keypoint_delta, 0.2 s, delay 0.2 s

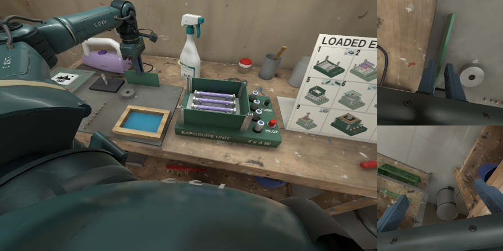R 450 267 -81, 1 100 0, -42 0 91, 110. L -211 347 598, 0 100 0, -18 0 -98, 16. Base. Head 36 50. Camera 429, 0 77 64, 100 0 0

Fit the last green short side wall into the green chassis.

R500500500 L499518500500499501500499501 B500500500 E499500
